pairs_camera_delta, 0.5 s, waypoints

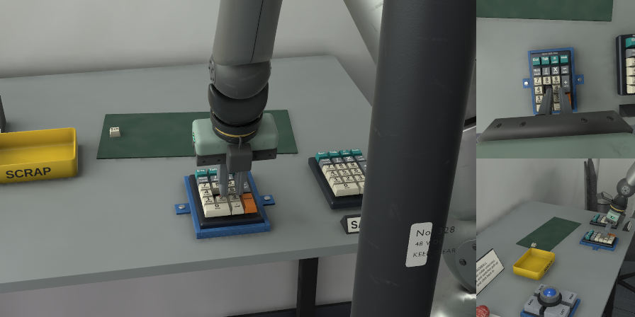R -10 40 1096, -5 69 72, 98 -9 16, 12. Camera 647, 0 -86 -51

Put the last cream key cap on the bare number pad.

position x=-125 y=-86 z=+116 rotation rx=-0.3 ry=+0.2 rz=-0.1 grip=+14
